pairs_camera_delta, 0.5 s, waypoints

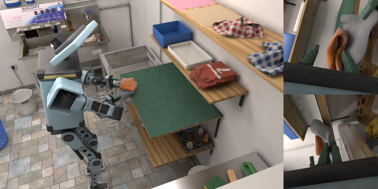R -178 21 1903, 75 -43 50, 4 79 62, 8. L -180 -96 1945, 97 8 -21, 7 77 63, 62. Base. Camera 2092, -5 -77 -64

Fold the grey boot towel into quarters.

R: position x=+0 y=+0 z=+0 rotation rx=+0.1 ry=+0.1 rz=-0.1 grip=-2 | L: position x=+5 y=+0 z=-1 rotation rx=+0.1 ry=-0.1 rz=+0.1 | base forward=+0 left=+0 turn_left=+0.0
